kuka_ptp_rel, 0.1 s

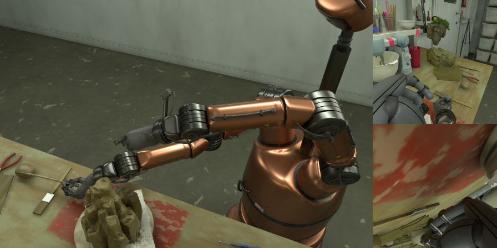R joints -18 96 -112 19 -111 -24 96, 836 -127 953, 72 -69 -8, 59 67 -45, 0, tips 13 34 104, 19 44 106, 5 43 105, -8 37 47. L joints -25 30 -9 73 12 28 32, 623 -28 1178, 15 -75 -64, -98 -20 0, 26, tips 14 -13 90, 13 -66 91, 5 -37 62, -8 -34 55. Torso joints 26. Camera 709 615 1790, -27 -69 -67, -93 37 -1

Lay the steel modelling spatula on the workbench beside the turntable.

R: PTP_REL {A1 -0.57, A2 -1.22, A3 4.07, A4 1.90, A5 3.01, A6 -0.51, A7 -6.42}
L: PTP_REL {A1 0.07, A2 -0.06, A3 0.05, A4 0.06, A5 0.04, A6 -0.01, A7 -0.07}
L: GRIP(25.9)
